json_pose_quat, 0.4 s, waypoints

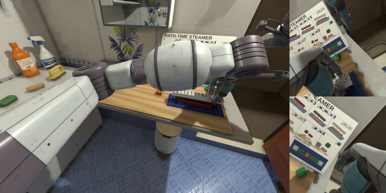R 845 -347 163, 0 0 -100, 99 -12 0, 58, tips 21 19 153, 34 97 154, 9 97 154. L 719 -214 75, 6 -4 -100, -99 10 -6, 25, tips 21 -34 153, 33 -80 155, 9 -80 154. Base. Head 11 38. Camera 261 18 389, 78 15 -61, 20 -98 0
{"right": {"position": [0.845, -0.347, 0.163], "rotation": [0.000, 0.747, 0.665, -0.001], "gripper": 0.058, "thumb": [0.021, 0.019, 0.153], "index": [0.034, 0.097, 0.154], "middle": [0.009, 0.097, 0.154]}, "left": {"position": [0.719, -0.214, 0.075], "rotation": [0.009, -0.672, 0.740, -0.034], "gripper": 0.025, "thumb": [0.021, -0.034, 0.153], "index": [0.033, -0.080, 0.155], "middle": [0.009, -0.080, 0.154]}, "base": [0.000, 0.000, 0.000], "head": [0.198, 0.660]}

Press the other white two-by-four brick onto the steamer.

{"right": {"position": [0.846, -0.347, 0.162], "rotation": [0.001, 0.747, 0.665, 0.000]}, "left": {"position": [0.720, -0.214, 0.075], "rotation": [0.008, -0.668, 0.743, -0.031], "gripper": 0.028, "thumb": [0.021, -0.033, 0.153], "index": [0.033, -0.081, 0.155], "middle": [0.009, -0.081, 0.154]}}
